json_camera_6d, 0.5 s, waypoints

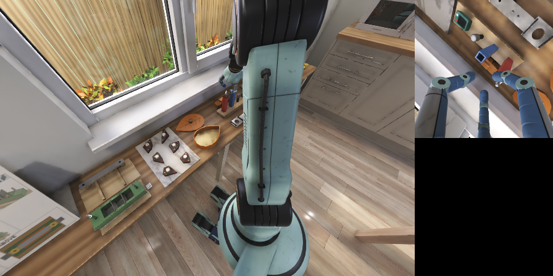R 121 -284 751, 0 16 99, -65 75 -12, 37, tips 0 -27 146, 23 13 146, -23 14 146. Base. Camera 628, 0 -59 -81
{"arm": {"position": [0.121, -0.284, 0.751], "rotation": [0.763, 0.638, -0.106, -0.646, 0.753, -0.124], "gripper": 0.037, "thumb": [0.000, -0.027, 0.146], "index": [0.023, 0.013, 0.146], "middle": [-0.023, 0.014, 0.146]}, "base": [0.000, 0.000, 0.000]}

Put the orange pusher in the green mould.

{"arm": {"position": [0.103, -0.276, 0.885], "rotation": [0.788, 0.523, -0.324, -0.615, 0.693, -0.376], "gripper": 0.038, "thumb": [0.000, -0.027, 0.146], "index": [0.024, 0.013, 0.146], "middle": [-0.024, 0.014, 0.147]}, "base": [0.000, 0.000, 0.000]}
